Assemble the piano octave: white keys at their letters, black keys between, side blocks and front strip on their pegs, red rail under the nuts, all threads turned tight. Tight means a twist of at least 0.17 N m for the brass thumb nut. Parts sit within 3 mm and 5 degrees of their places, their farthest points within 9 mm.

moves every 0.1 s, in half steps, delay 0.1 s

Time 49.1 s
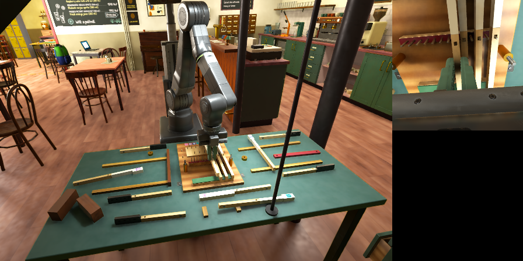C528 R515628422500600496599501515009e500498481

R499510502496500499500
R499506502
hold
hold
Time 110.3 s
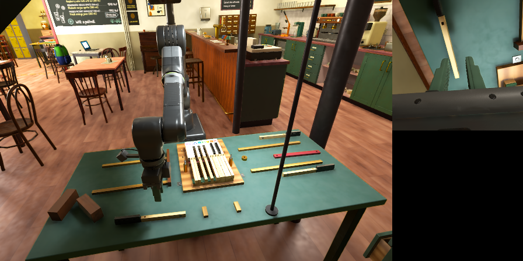C528 R470622368501600500502500600024e481518446

R489530488499492502500
R498522499498494501500
R501510502
hold
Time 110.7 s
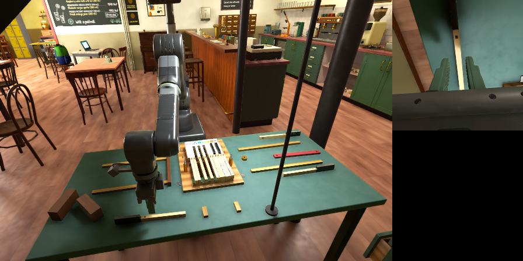C528 R465629362500600500490500599024e479523441

hold
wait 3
R504498501
hold
R501498502
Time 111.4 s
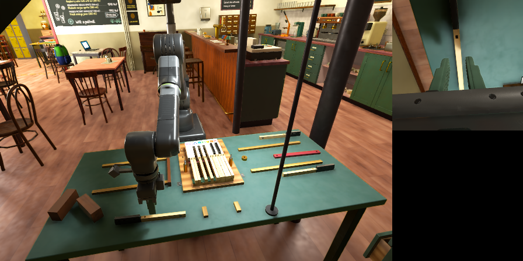C528 R465629362500600500490500599024e479523441

hold
hold
R507518504
R513538504
R512542503
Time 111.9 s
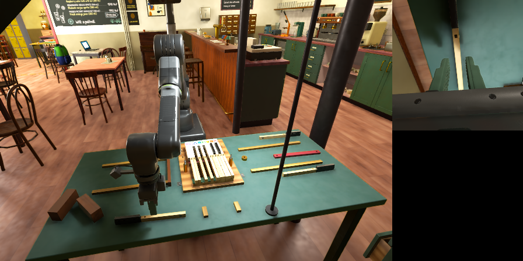C528 R466632363500600500490500599024e480523440

R505534504
R501524502
R501514502
R501506502
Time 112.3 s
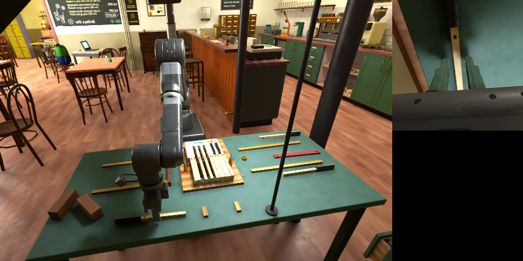C528 R467639363500600500490500599024e481526438

hold
hold
R499498502500500500476
hold
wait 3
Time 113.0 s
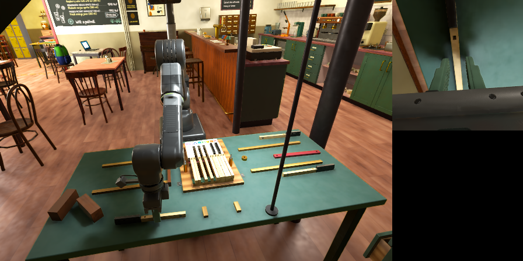C528 R467640363500600500490500599016e481527437

hold
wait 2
R500480500
R501456502500502500500
R505428506500506500500
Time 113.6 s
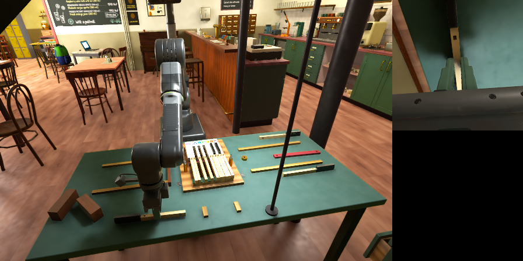C528 R467639363500600500490500599009e481526438

R511412514500514500500
R525418535501530498500
R542438554501544498500
R552464563501552498500
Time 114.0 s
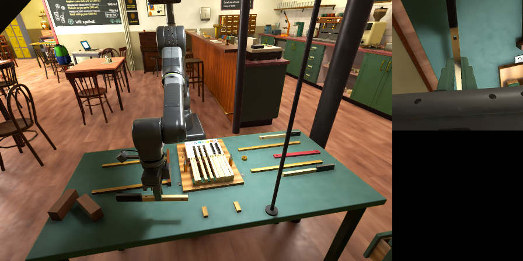C528 R471620368501600500507500600009e481517446

R553482566501556498500
R553494568501556498500
R551498567499554498500
R551498567499554498500
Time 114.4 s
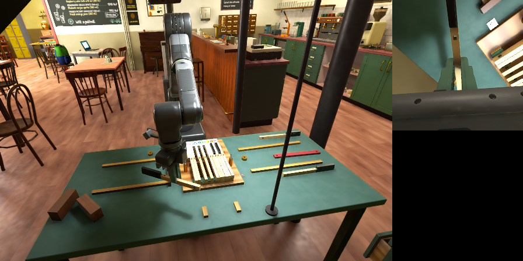C528 R483617382502600499547500588009e486508459

R553498568501556498500
R553498568500556500500
R552498565498556499500
R552498565499556498500
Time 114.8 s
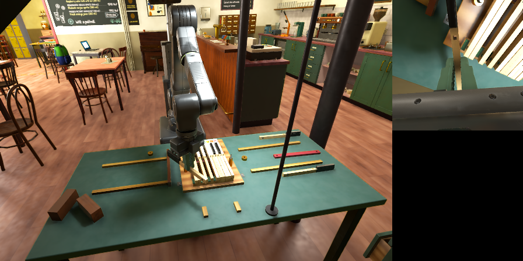C528 R495617397501600497579501561009e490502470

R553500568499554498500
R553506568498548499500
R551510567498542499500
R542516556501530498500
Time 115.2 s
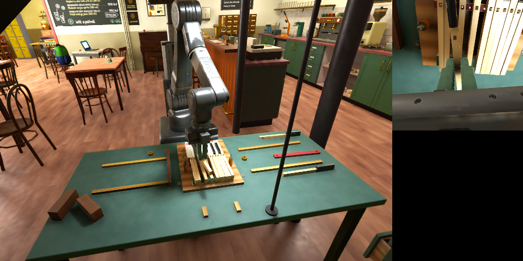C528 R505618409501600495595501531009e494497480

R531520543501516498500
R519522527501508498500
R509520513
R503512505500500500500
